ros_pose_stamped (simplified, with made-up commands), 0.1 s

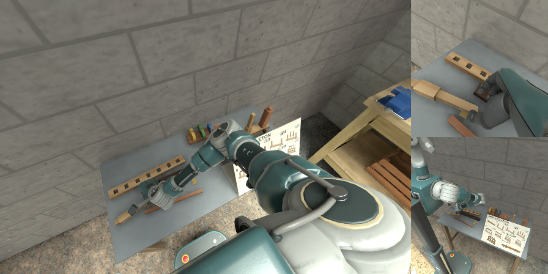R 417 124 76, -4 31 -95, 99 16 1, 22, tips 15 21 124, 15 72 125, 6 43 74, -10 41 66, -21 39 60. Base. Head -27 56. Camera 117 -34 866, 50 -25 -83, -45 -89 0
pose: {position: {x: 0.4166, y: 0.1240, z: 0.0759}, orientation: {x: -0.637, y: -0.754, z: -0.107, w: 0.119}}
gripper: {position: 0.0218}
thumb: {thumb_x: 0.0153, thumb_y: 0.0210, thumb_z: 0.1243}
index: {index_x: 0.0151, index_y: 0.0723, index_z: 0.1254}
middle: {middle_x: 0.0062, middle_y: 0.0433, middle_z: 0.0744}
ring: {ring_x: -0.0100, ring_y: 0.0405, ring_z: 0.0657}
little: {little_x: -0.0212, little_y: 0.0394, little_z: 0.0595}
base: {forward: 0.0000, left: 0.0000, turn_left: 0.000}
head: {pan: -0.470, tilt: 0.977}

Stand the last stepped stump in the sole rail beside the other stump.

pose: {position: {x: 0.4175, y: 0.1231, z: 0.0566}, orientation: {x: -0.638, y: -0.754, z: -0.103, w: 0.119}}
thumb: {thumb_x: 0.0154, thumb_y: 0.0209, thumb_z: 0.1243}
index: {index_x: 0.0149, index_y: 0.0722, index_z: 0.1254}
middle: {middle_x: 0.0058, middle_y: 0.0433, middle_z: 0.0736}
ring: {ring_x: -0.0100, ring_y: 0.0405, ring_z: 0.0658}
little: {little_x: -0.0209, little_y: 0.0395, little_z: 0.0596}
base: {forward: 0.0001, left: 0.0000, turn_left: 0.000}
